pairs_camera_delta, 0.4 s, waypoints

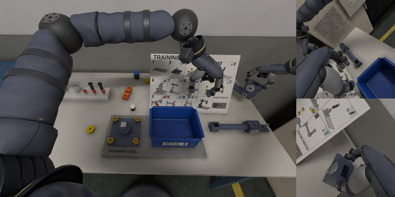R 527 -69 614, 0 67 75, -47 -66 59, 50, tips 15 14 125, 24 79 125, 7 79 125, -10 42 56, -22 42 51. L 187 -27 438, 0 67 74, -97 -18 16, 38, tips 15 -20 124, 24 -74 125, 6 -74 125, -10 -40 66, -21 -39 60. Base. Head 19 48. Camera 567, 0 -66 -75

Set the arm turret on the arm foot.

R: position x=-1 y=-52 z=-59 rotation rx=+0.1 ry=+0.0 rz=+0.0 grip=-15 thumb thumb_x=+3 thumb_y=+35 thumb_z=-9 index index_x=-2 index_y=-19 index_z=-4 middle middle_x=-1 middle_y=-18 middle_z=-5 ring ring_x=+0 ring_y=+0 ring_z=+0 little little_x=+0 little_y=+0 little_z=+0 | L: position x=-1 y=-50 z=-56 rotation rx=+0.0 ry=+0.0 rz=+0.0 grip=-1 thumb thumb_x=+0 thumb_y=+0 thumb_z=+0 index index_x=-1 index_y=+0 index_z=+0 middle middle_x=+0 middle_y=+0 middle_z=+0 ring ring_x=+0 ring_y=+0 ring_z=+0 little little_x=-1 little_y=+0 little_z=-1 | base forward=+0 left=+0 turn_left=+0.0 | head pan=-0.1 tilt=+0.0
